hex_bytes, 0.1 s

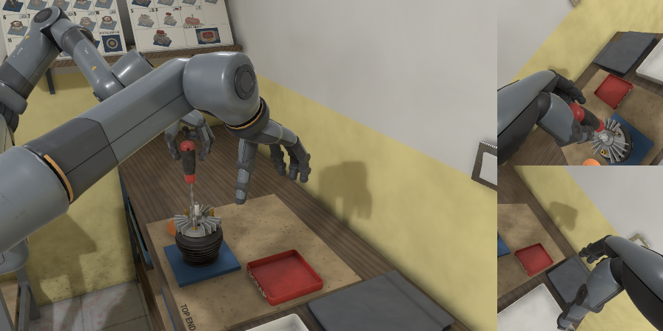R 24 320 603, 0 100 1, 68 0 74, 96, tips 17 -13 122, 29 106 123, 6 107 125, -18 107 121. L -143 384 874, -1 100 1, -100 -1 -10, 40, tips 17 -18 124, 26 -75 125, 6 -75 124, -13 -40 66. Base. Camera 738, -1 43 90, 100 2 0

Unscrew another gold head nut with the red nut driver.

8008008008008008000008008008008008008008008008008008008008008008008007FFA3F94D80080080080080080080080080080280080C800800800
